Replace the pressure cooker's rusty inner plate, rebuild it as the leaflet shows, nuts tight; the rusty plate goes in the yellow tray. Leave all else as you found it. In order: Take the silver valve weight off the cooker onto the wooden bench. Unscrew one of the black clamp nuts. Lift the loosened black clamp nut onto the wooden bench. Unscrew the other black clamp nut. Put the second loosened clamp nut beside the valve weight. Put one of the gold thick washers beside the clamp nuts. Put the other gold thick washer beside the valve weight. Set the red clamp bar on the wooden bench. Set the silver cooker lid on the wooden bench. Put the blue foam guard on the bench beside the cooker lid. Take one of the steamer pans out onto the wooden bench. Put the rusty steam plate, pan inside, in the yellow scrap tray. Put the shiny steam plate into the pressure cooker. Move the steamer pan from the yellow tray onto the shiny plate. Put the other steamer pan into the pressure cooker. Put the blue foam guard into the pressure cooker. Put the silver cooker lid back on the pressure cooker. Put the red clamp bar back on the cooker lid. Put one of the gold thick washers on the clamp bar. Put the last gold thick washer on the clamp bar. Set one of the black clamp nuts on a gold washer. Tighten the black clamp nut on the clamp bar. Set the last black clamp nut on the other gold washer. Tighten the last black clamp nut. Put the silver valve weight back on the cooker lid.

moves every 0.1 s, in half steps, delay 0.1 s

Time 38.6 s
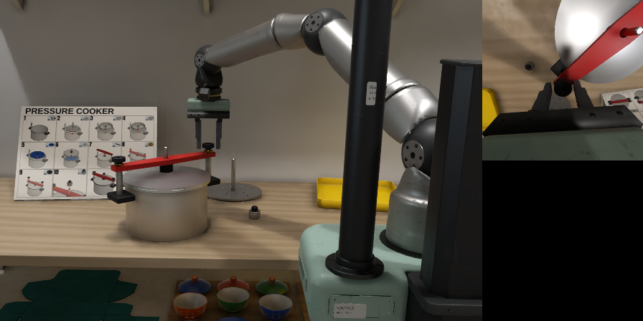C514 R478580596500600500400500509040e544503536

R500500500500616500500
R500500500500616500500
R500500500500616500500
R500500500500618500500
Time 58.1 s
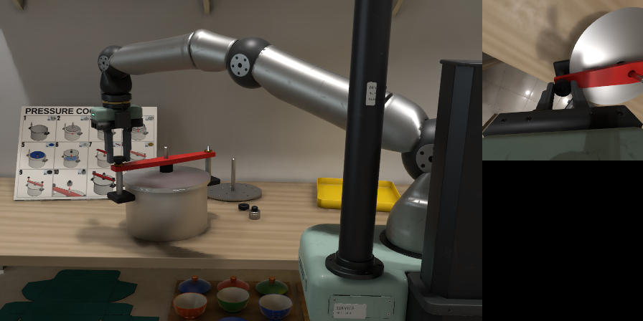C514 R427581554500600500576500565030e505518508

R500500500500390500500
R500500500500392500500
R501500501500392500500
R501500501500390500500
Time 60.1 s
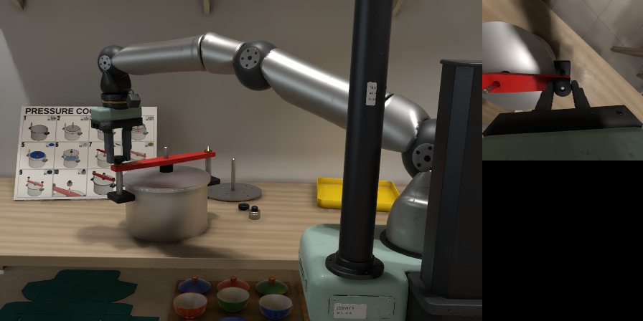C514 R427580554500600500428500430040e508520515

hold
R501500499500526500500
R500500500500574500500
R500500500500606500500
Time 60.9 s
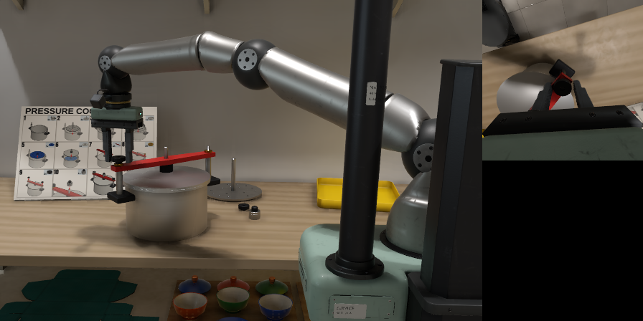C514 R427581554500600500404500527040e508519513

R501498499500616500500
R500500500500618500500
R500500500500616500500
R500502500500616500500
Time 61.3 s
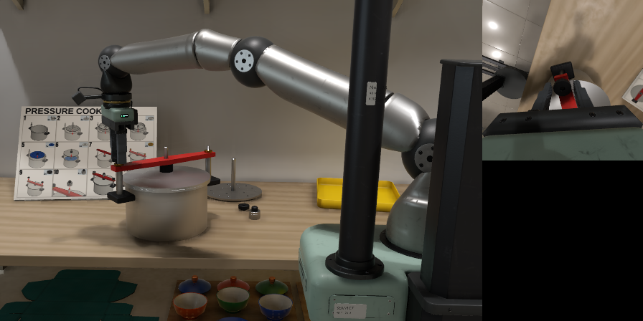C514 R427580554500600500460500592040e507518510

R500500500500618500500
R499500499500616500500
R500500500500616500500
R500500500500616500500
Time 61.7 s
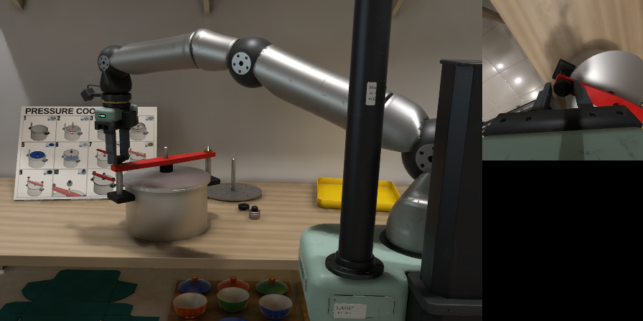C514 R427581554500600500546500589040e505518509

R500500500500618500500
R500502500499618501500
R501502501499616501500
R500500500500616500500
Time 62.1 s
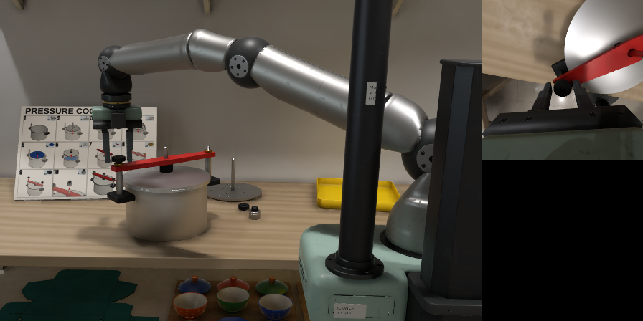C514 R427581554500600500598500519040e504518507

R499500499500616500500
R500500500500616500500
R501500501500618500500
R500500500500618500500
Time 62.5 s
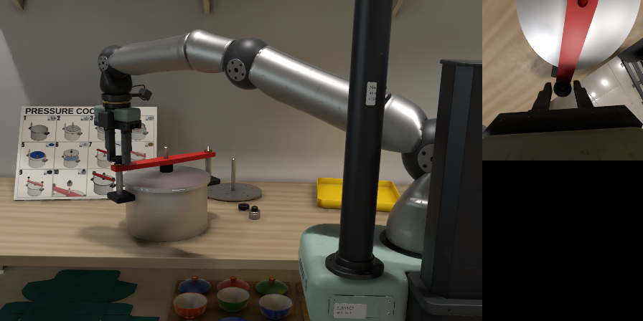C514 R427581554500600500576500435040e503519505

R499500499500616500500
R500500500500588500482
R500500500500542500500
hold
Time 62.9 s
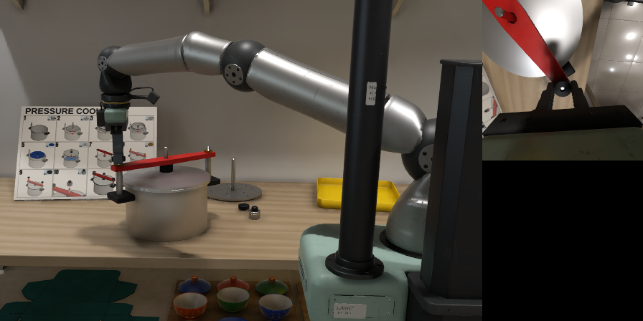C514 R427581554500600500514500401030e502520504

hold
R500498500500472500491
R500498500500426500500
R500498500500394500500
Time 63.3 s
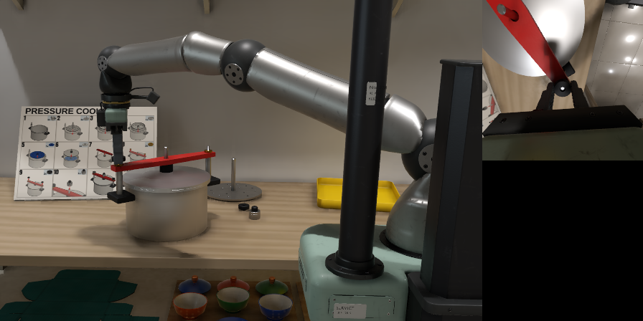C514 R427581554500600500528500404030e502520504

R500498500500384500500
R500498500500382500500
R500498500500384500500
R500498500500384500500
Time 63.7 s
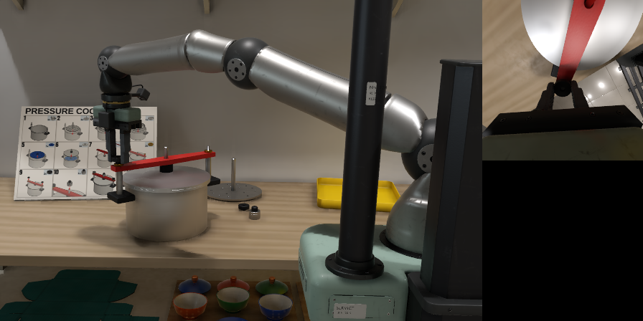C514 R427581554500600500592500460030e504519506

R500498500500384500500
R500498500500382500500
R500498500500382500500
R500498500500384500500
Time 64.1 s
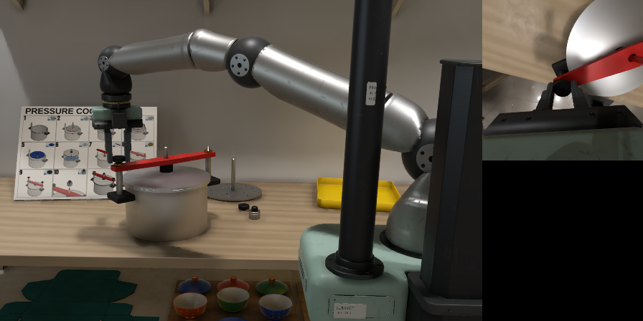C514 R427581554500600500588500547030e505518508

R500498500500384500500
R500498500500384500500
R500498500500382500500
R500498500500382500500e501502501
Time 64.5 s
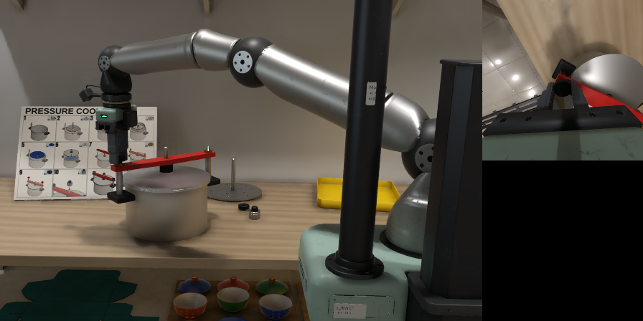C514 R427581554500600500519500598030e506518510

R500498500500384500500
R500498500500384500500
R500498500500382500500
R500498500500382500500
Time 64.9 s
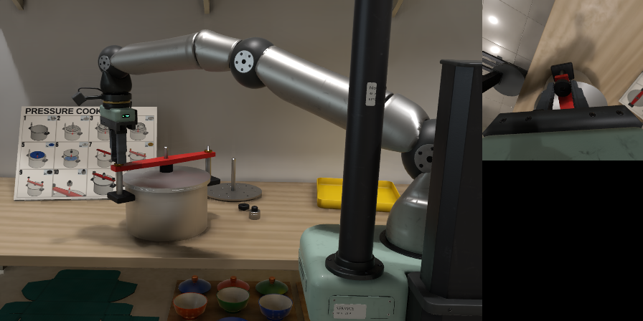C514 R427581554500600500436500577030e506519511

R500498500500384500500
R500498500500384500500
R500498500500384500500
R500498500500384500500
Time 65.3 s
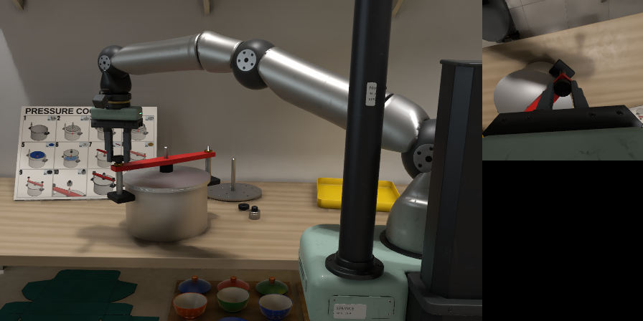C514 R427581554500600500400500498030e507519513

R500498500500382500500
R500498500500408500500
R500498500500456500500
hold
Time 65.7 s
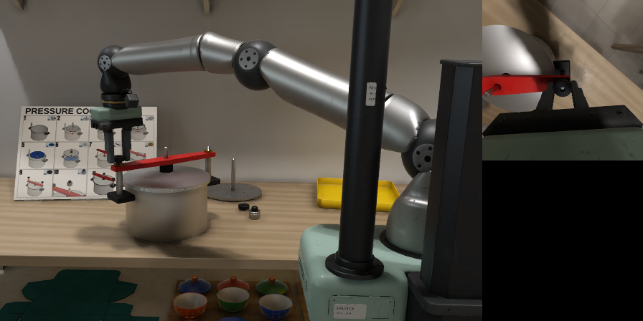C514 R427581554500600500427500431030e508520514

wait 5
R500496500
hold
hold
R500496500500500500510
hold
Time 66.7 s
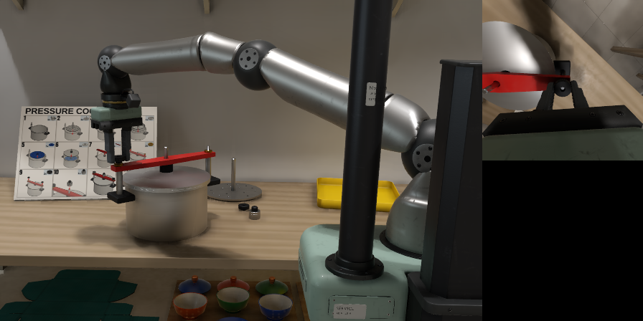C514 R427580554500600500428500430033e508520514

R501500499
hold
R500502500500528500500
R500500500500574500500
